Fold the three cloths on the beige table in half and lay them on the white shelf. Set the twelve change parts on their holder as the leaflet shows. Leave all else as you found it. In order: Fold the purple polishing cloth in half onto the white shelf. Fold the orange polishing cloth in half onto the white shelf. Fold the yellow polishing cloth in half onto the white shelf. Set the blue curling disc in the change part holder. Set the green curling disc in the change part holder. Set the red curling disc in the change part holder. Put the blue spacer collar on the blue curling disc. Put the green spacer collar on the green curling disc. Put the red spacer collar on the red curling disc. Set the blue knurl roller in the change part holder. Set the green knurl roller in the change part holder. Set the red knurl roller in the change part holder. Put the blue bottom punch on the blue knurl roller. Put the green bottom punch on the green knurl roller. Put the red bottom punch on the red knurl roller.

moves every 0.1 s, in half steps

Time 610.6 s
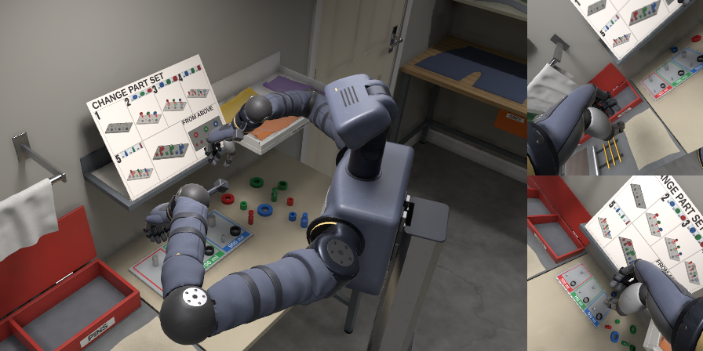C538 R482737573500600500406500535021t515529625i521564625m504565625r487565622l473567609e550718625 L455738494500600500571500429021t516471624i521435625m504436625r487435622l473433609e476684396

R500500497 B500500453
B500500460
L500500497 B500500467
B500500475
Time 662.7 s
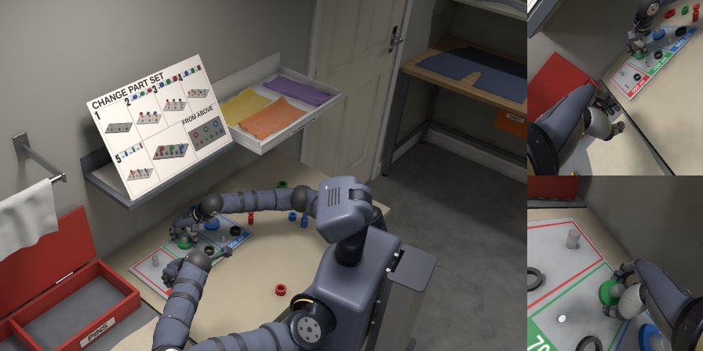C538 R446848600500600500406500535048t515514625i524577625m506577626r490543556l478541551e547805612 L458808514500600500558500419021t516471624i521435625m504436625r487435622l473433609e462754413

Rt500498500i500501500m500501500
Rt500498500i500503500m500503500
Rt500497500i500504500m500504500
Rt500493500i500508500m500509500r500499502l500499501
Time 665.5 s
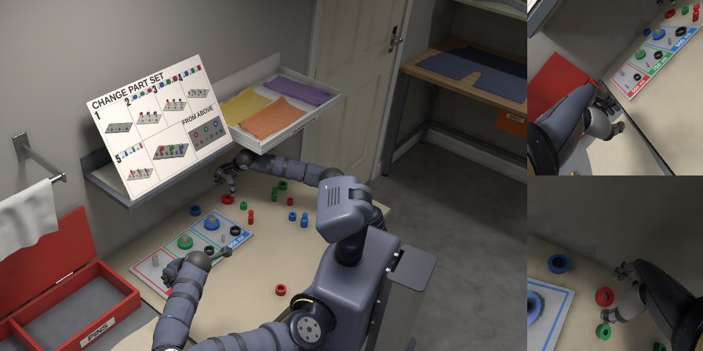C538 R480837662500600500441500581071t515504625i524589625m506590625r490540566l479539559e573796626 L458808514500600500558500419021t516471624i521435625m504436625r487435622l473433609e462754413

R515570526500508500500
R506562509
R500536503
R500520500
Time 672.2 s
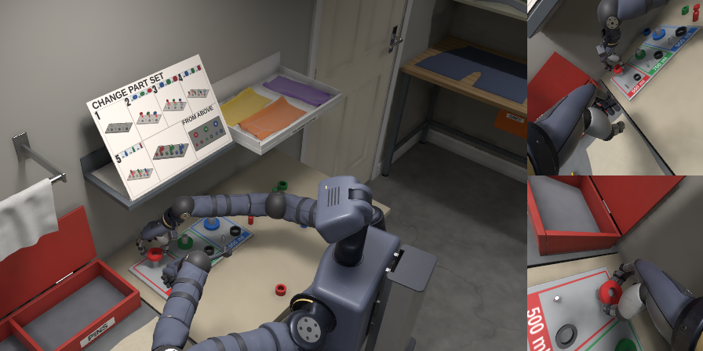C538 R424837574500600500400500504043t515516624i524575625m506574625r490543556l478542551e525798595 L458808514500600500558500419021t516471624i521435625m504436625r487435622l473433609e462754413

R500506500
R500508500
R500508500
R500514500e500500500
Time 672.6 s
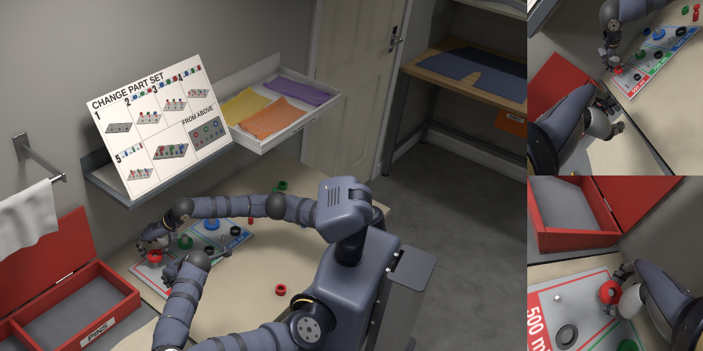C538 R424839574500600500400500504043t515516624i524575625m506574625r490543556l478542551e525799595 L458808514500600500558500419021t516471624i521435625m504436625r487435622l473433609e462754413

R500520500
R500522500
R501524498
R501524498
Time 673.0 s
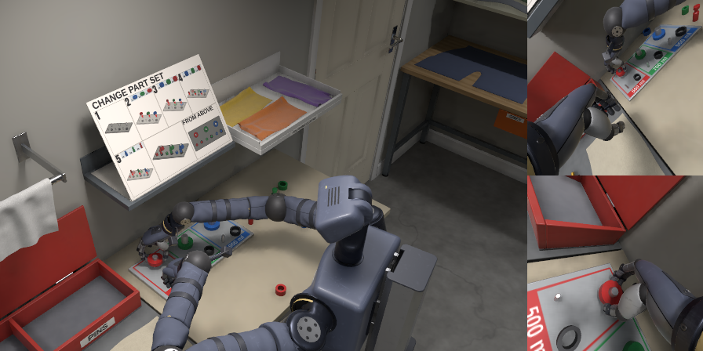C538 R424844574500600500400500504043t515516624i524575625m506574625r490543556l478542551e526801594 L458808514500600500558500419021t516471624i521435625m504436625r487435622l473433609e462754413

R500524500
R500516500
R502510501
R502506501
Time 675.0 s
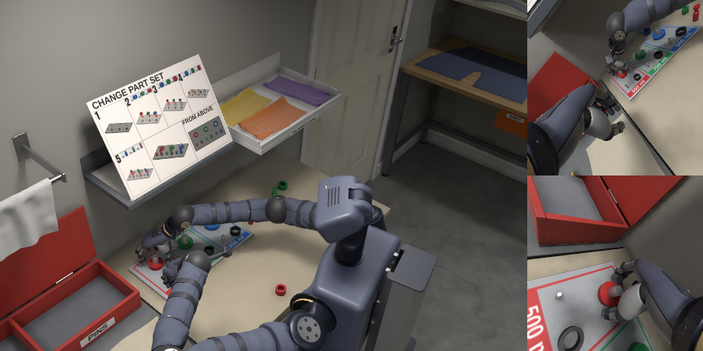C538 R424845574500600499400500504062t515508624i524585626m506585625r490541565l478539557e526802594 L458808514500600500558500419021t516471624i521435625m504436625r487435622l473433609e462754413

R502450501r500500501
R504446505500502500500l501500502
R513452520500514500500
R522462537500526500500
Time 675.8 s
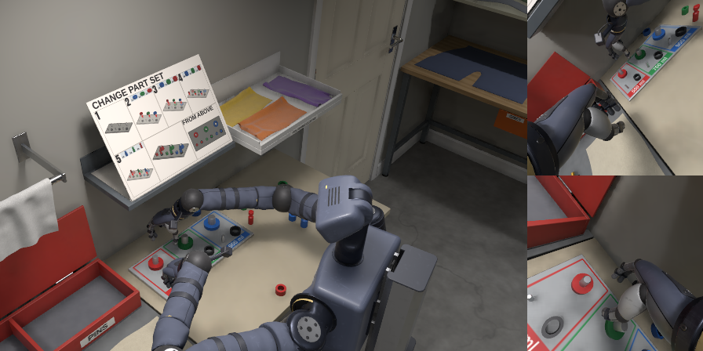C538 R431833587500600500407500537062t515508624i524585626m506585625r490540566l479539559e531797602 L458808514500600500558500419021t516471624i521435625m504436625r487435622l473433609e462754413

R521500538500536500500
R523500540500534500500
R521500538501534498500
R520500537501534498500
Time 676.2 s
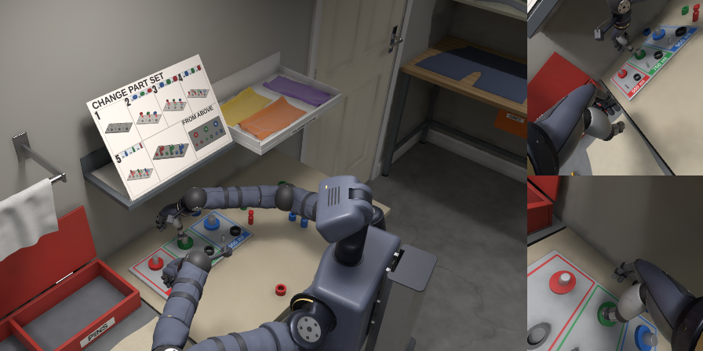C538 R436833596500600500420500560062t515508624i524585626m506585625r490540566l479539559e533797604 L458808514500600500558500419021t516471624i521435625m504436625r487435622l473433609e462754413

R517500538500534500500
R517500538500534500500
R518500539501536498500e500492503
R520500540501536498500
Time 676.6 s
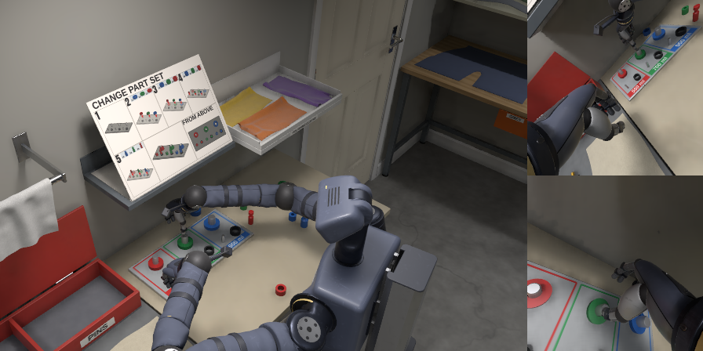C538 R440833605500600500439500579062t515508624i524585626m506585625r490540566l479539559e533797605 L458808514500600500558500419021t516471624i521435625m504436625r487435622l473433609e462754413

R519500542500534500500
R518500543500534500500
R520500547500534500500
R520498547500534500500
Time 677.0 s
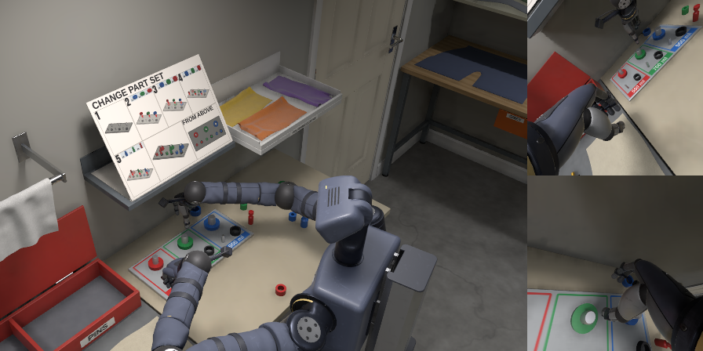C538 R444833615500600500462500592062t515508624i524585626m506585625r490540566l479539559e533796605 L458808514500600500558500419021t516471624i521435625m504436625r487435622l473433609e462754413

R520500553500536500500
R521502558501534498500
R522506564501534498500
R518508569500534500500
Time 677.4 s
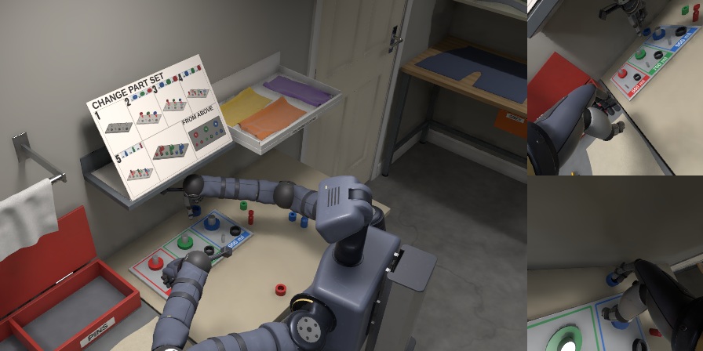C538 R449834628500600500488500599062t515508624i524585626m506585625r490540566l479539559e533795605 L458808514500600500558500419021t516471624i521435625m504436625r487435622l473433609e462754413

R516512572500534500500e489484494
R514518571500532500500
R509540562500522500500
R502558547502512501500
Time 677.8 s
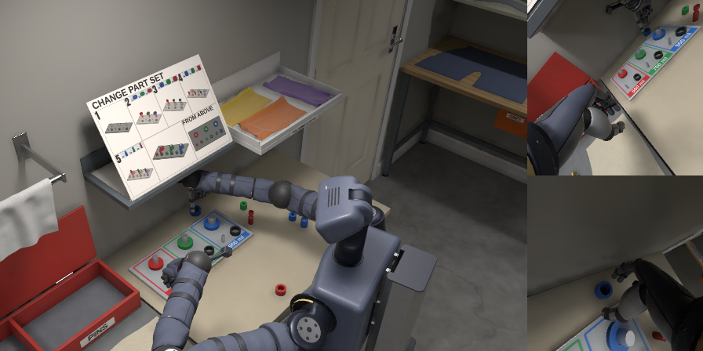C538 R451840642500600499508501600062t515508624i524585626m506585625r490540566l479539559e530793603 L458808514500600500558500419021t516471624i521435625m504436625r487435622l473433609e462754413

R501552528503506500500
R498532509
R498522499
R500518497
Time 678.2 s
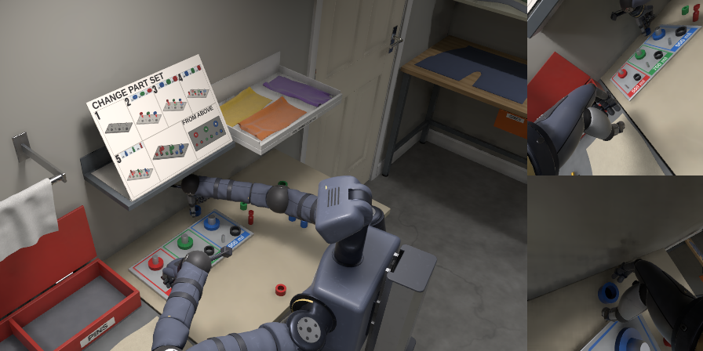C538 R451848645500600500510500600062t515508624i524585626m506585625r490540566l479539559e527795599 L458808514500600500558500419021t516471624i521435625m504436625r487435622l473433609e462754413

R500516500
R502512501
R502506501
R500502500
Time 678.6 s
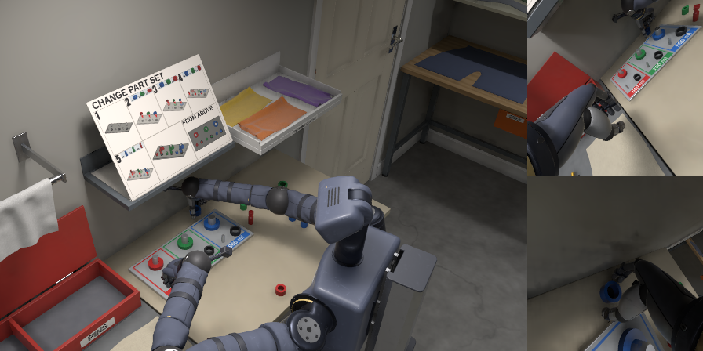C538 R451850645500600500510500600062t515508624i524585626m506585625r490540566l479539559e527796599 L458808514500600500558500419021t516471624i521435625m504436625r487435622l473433609e462754413

hold
hold
Rt500504500i500496500m500496500
Rt500505500i500495500m500495500
Rt500505500m500495500
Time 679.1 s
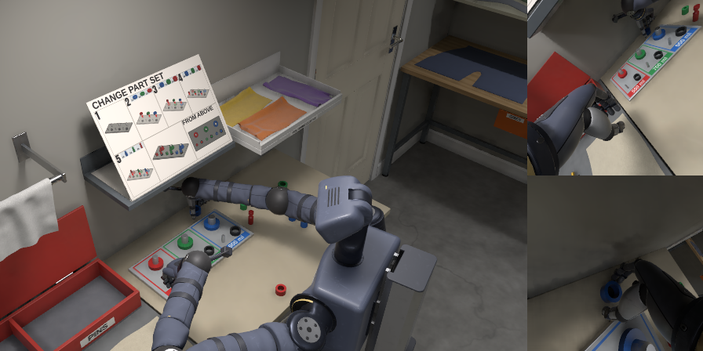C538 R451850645500600500509500600056t515511624i524582626m506582625r490540566l479539559e527797599 L458808514500600500558500419021t516471624i521435625m504436625r487435622l473433609e462754413

Rt500504500i500495500m500495500
Rt500504500i500495500m500495500
Rt500504500i500495500m500495500
Rt500504500i500494500m500495500
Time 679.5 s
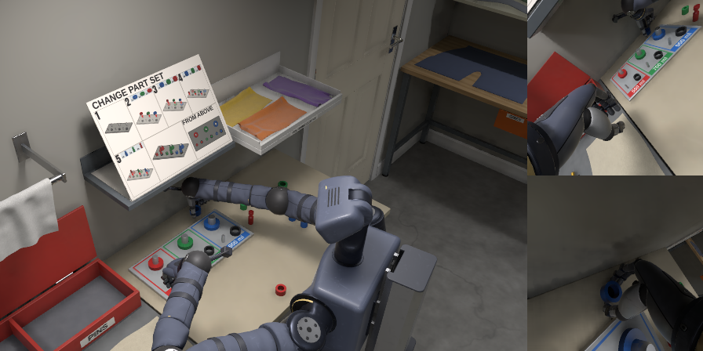C538 R451850645500600500509500600045t515516624i524576626m506576625r490540566l479539559e527797599 L458808514500600500558500419021t516471624i521435625m504436625r487435622l473433609e462754413

Rt500504500i500494500m500495500
Rt500504500i500494500m500495500
Rt500499500i500499500m500495500
Rt501509499i499495499m500497499r500500499
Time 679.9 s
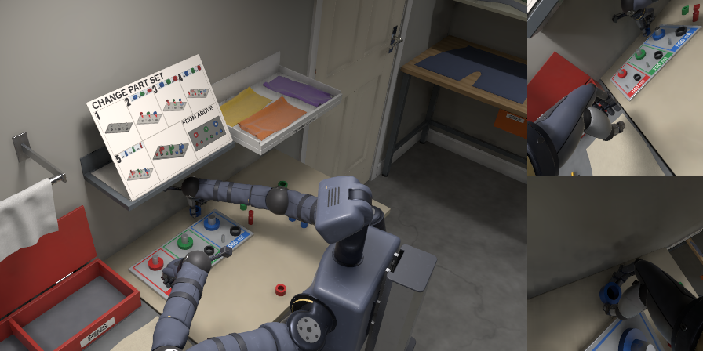C538 R451850645500600500509500600040t515517625i524571626m506571626r490540566l479539559e527796599 L458808514500600500558500419021t516471624i521435625m504436625r487435622l473433609e462754413

Rt502520496i498491498m500493497r500500497l500500498
Rt502525494i498489497m500492496
Rt502522495m500491497r500500497l501500497
Rt502523495i499487497m500489497r500500497
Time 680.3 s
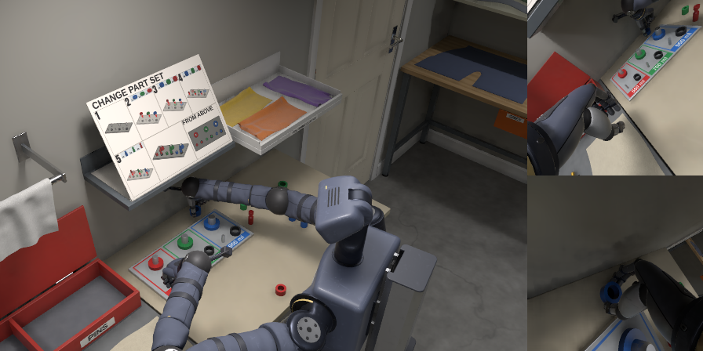C538 R451850645500600500509500600036t515520624i524571625m506571625r490540562l479539557e527797599 L458808514500600500558500419021t516471624i521435625m504436625r487435622l473433609e462754413

Rt502523494r500500497l501501498
Rt502524494i499486497r500500497l500500498
R501496498t502525494m499488497r500500497l500500498
R502482497m499488496l500500498
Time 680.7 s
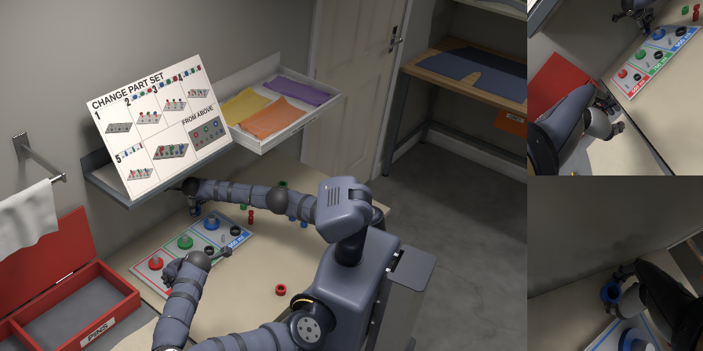C538 R451849644500600500509500600036t515520624i525570626m506570625r490540559l479539554e527797599 L458808514500600500558500419021t516471624i521435625m504436625r487435622l473433609e462754413

R504468498r500501498l500501498
R505458496500498500500
R508454493
R515444484497494500500r499501499l500501499
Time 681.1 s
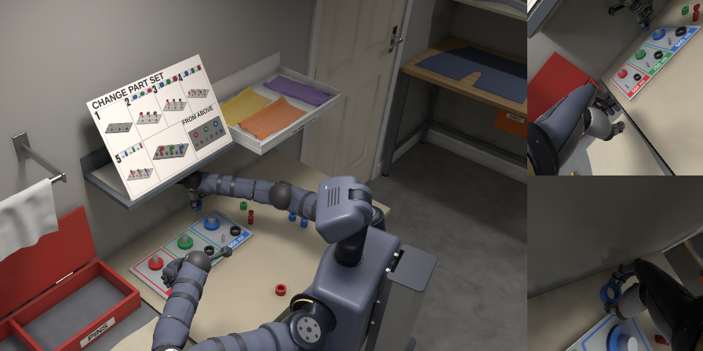C538 R452840643500600500508500600036t515520624i525570626m505570625r490541558l479540552e530795602 L458808514500600500558500419021t516471624i521435625m504436625r487435622l473433609e462754413

R524440471497488500500e540490543
R531458466500478500500t502527493i497486496r500501499l500501499
R533478462500470500500
R534490461498468499500r500501499
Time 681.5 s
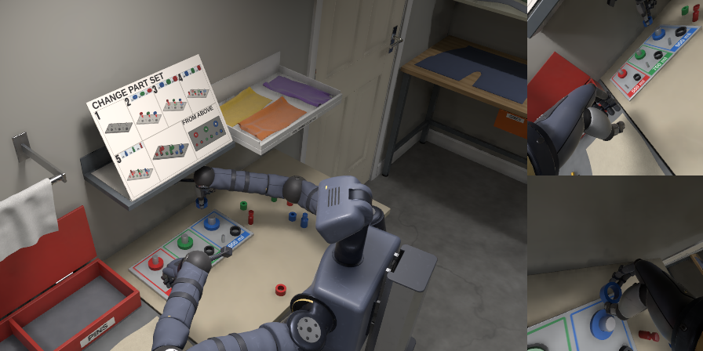C538 R459832635499600500490500599036t514520624i524570626m505570625r490542557l478541551e541795612 L458808514500600500558500419021t516471624i521435625m504436625r487435622l473433609e462754413

R537496458498468499500
R542504454498466499500
R542510454498468499500
R527514470498480499500
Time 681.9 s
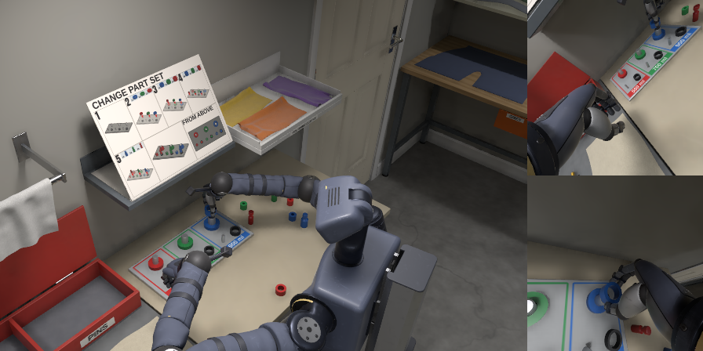C538 R468833626500600500467500594036t514520624i524570626m505570625r490542556l478542551e553799618 L458807514500600500558500419021t516471624i521435625m504436625r487435622l473433609e462754413

R510516490
R498514499
R497510500
R500504500
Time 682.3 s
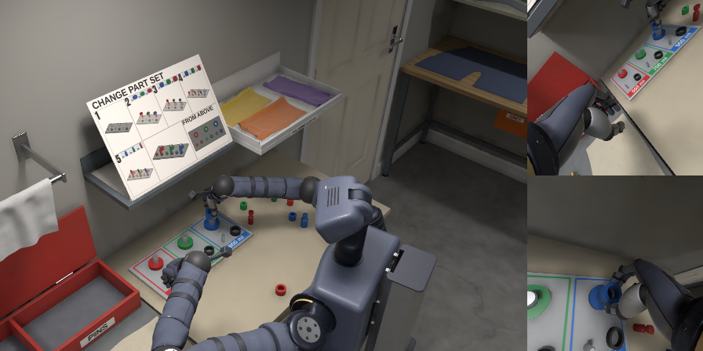C538 R468835626500600500466501594036t514520624i524570626m505570625r490542556l478542551e555800619 L457808514500600500558500419021t516471624i521435625m504436625r487435622l473433609e462754413

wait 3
R500500500
R502500501
R502502501e503494502
R500504500
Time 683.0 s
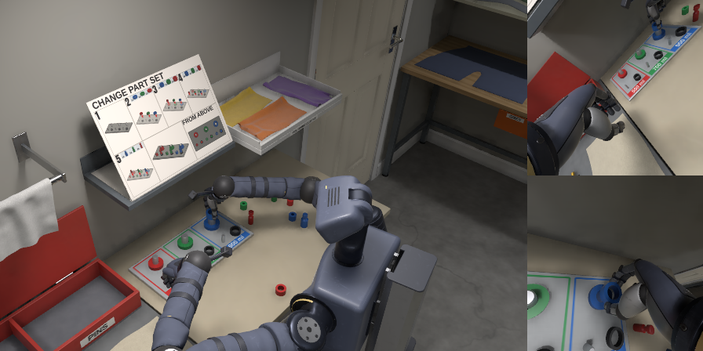C538 R468836626500600500466501594036t514520624i524570626m505570625r490542556l478542551e555800619 L458807514500600500558500419021t516471624i521435625m504436625r487435622l473433609e462754413

R500506500
R501508498
R500508500
R500508500
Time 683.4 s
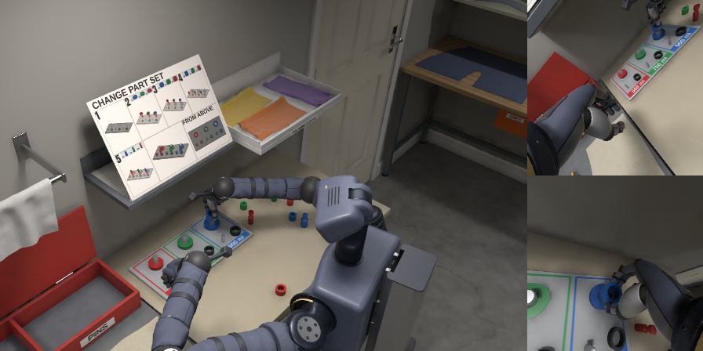C538 R468837626500600500466501594036t514520624i524570626m505570625r490542556l478542551e555800619 L458808514500600500558500419021t516471624i521435625m504436625r487435622l473433609e462754413

R500514500
R500518500
R500520500
R500520500
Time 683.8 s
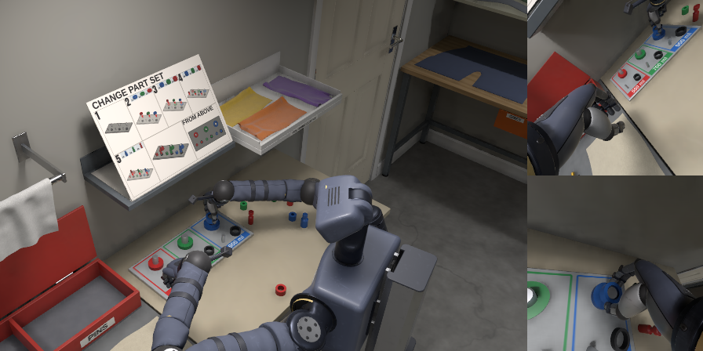C538 R468841626500600500466501594036t514520624i524570626m505570625r490542556l478542551e556802618 L458808514500600500558500419021t516471624i521435625m504436625r487435622l473433609e462754413

R501516498
R501510498
R500506500
R500504500
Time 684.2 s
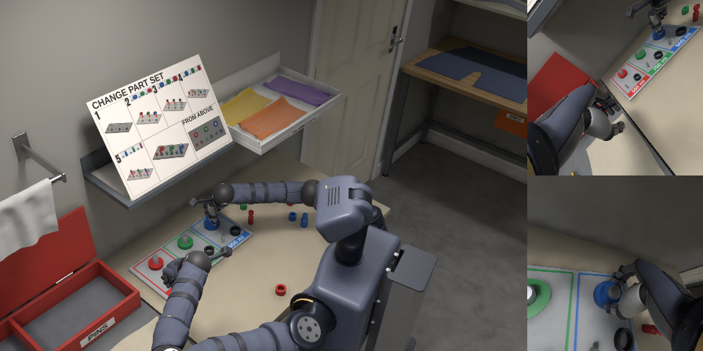C538 R468843626500600500466500594036t514519624i524570625m505570625r490542556l478542551e556803618 L458808514500600500558500419021t516471624i521435625m504436625r487435622l473433609e462754413

R500504500
hold
R500504500500500500500
hold
Rt503521495i498489497m501492497
R502502501t501507499i499496499m500497499
R502500501t500499500i500501500m500501500
R500500500t500498500i500502500m500502500
Rt500497500i500503500m500503500
Rt500496500i500504500m500504500
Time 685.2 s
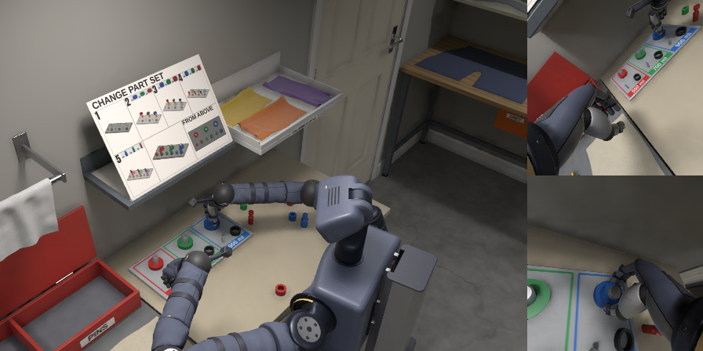C538 R468844626500600500466500594041t514516624i524573625m505573625r490542556l478542551e556803618 L458808514500600500558500419021t516471624i521435625m504436625r487435622l473433609e462754413

Rt500491500i500511500m500511500r500500503l500499501
Rt501494500r500499504l501498505
Rt501497500m501506500r500500505l500499504
Rr500500504l500499503
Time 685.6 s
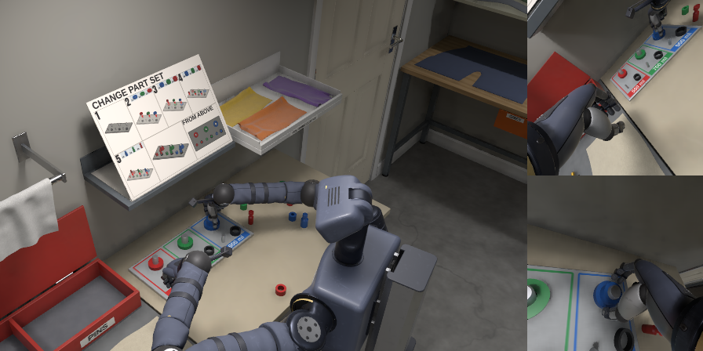C538 R468844626500600500466500594059t515510624i524583626m506583625r490542560l479540555e556803618 L458808514500600500558500419021t516471624i521435625m504436625r487435622l473433609e462754413

Rr500500503l500500502
R500498500t500501500
R500488500r500500502l500500502
R500476500
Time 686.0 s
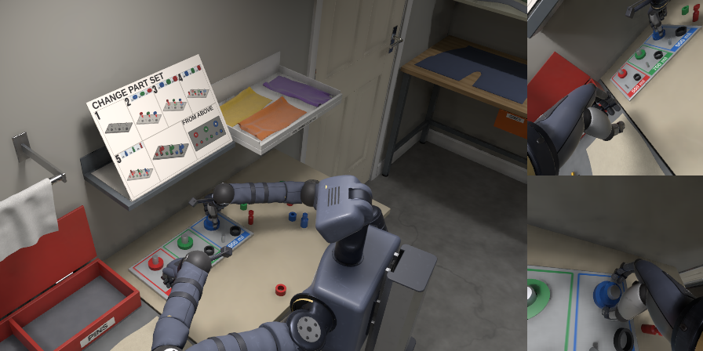C538 R468843626500600500466500594058t515510624i524583625m506583625r490542563l478540557e556803618 L458808514500600500558500419021t516471624i521435625m504436625r487435622l473433609e462754413

R500464500l500500502
R506458505r500499501
R530464527500494500500l501500501
R556472552500490500500r500499501e569478534
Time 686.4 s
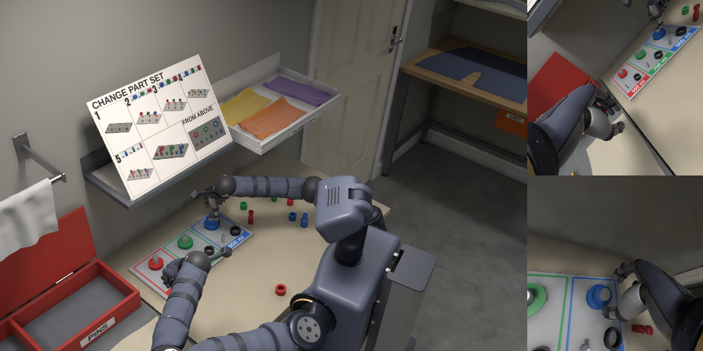C538 R471835628500600500464500593058t515510624i524583625m506583625r490541565l478540559e558800620 L457808514500600500558500419021t516471624i521435625m504436625r487435622l473433609e462754413

R572486564500488500500r500499501
R575496566500486500500
R574500565500486500500
R572500564500486500500
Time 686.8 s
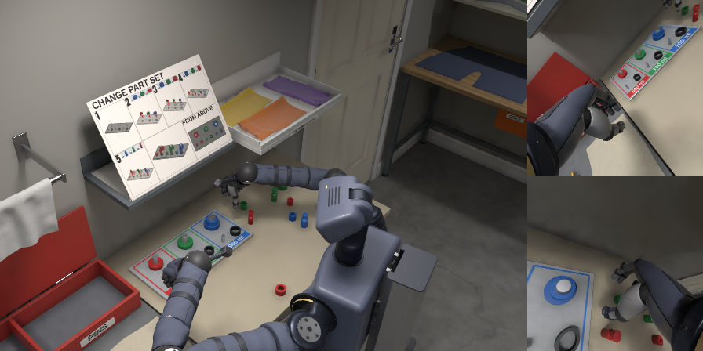C538 R487833643500600500455500589058t515510624i524583625m506583625r490540566l479540559e578796627 L458807514500600500558500419021t516471624i521435625m504436625r487435622l473433609e462754413

R572500564500488500500
R572498567500488500500
R572500567498486499500
R574500565500486500500
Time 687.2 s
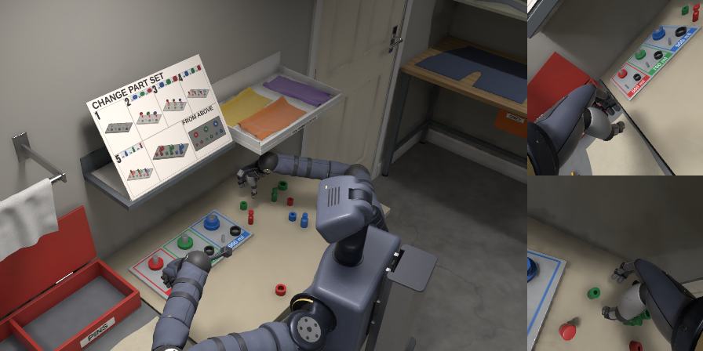C538 R502833657500600500446500584058t515510624i524583625m506583625r490540566l479540559e596792628 L458807514500600500558500419021t516471624i521435625m504436625r487435622l473433609e462754413

R574500565500488500500
R574500565500488500500
R572500567499486502500
R572502567499486502500
